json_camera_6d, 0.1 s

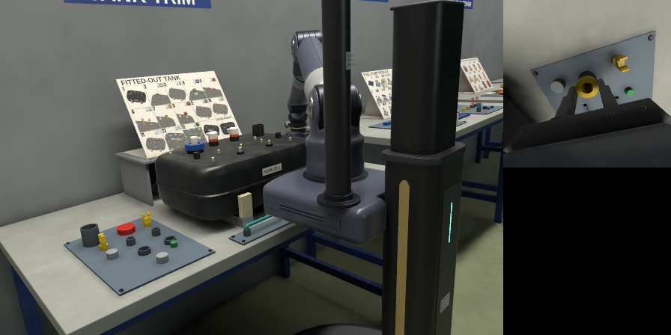R 197 -33 1605, 7 96 26, 74 -23 64, 41. Base. Camera 447, -7 -96 -26
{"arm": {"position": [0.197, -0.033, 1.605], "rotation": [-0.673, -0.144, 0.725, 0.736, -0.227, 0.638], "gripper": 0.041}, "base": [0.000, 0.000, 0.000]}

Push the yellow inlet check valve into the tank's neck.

{"arm": {"position": [0.195, -0.063, 1.598], "rotation": [-0.673, -0.146, 0.725, 0.736, -0.228, 0.638], "gripper": 0.031}, "base": [0.000, 0.000, 0.000]}
